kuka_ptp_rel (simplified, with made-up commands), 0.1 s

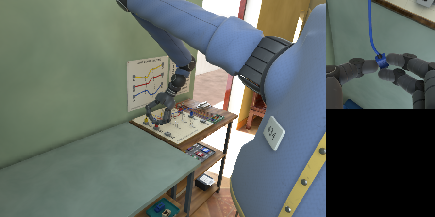R joints 118 40 109 117 74 -9 -36, 337 -794 140, 47 1 -88, -77 50 -40, 5, tips 0 -15 159, 15 19 160, -15 7 159. Torso joints 743. Base. Camera 399 287 684, -10 -91 -40, -100 8 5

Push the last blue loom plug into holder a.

PTP_REL {A1 0.37, A2 1.20, A3 -0.21, A4 2.66, A5 0.85, A6 -4.75, A7 -8.81}
GRIP(0.0)
SET_index({index_x 0.0, index_y -1.0, index_z -0.3})
